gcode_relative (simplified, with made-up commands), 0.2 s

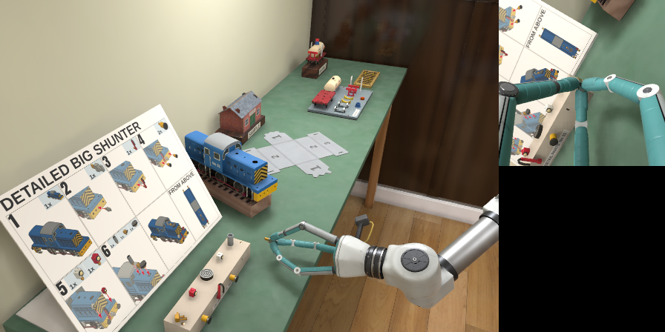R 519 -175 47, 98 -6 -21, -21 1 -98, 3, tips 0 -10 199, 6 3 199, -5 2 199. Base. Camera 241 507 676, 39 -77 -51, -89 -45 1

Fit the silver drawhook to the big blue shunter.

G91 G1 X5.5 Y-42.5 Z9.3 A-0.1 B-0.7 C-3.8 S0.8
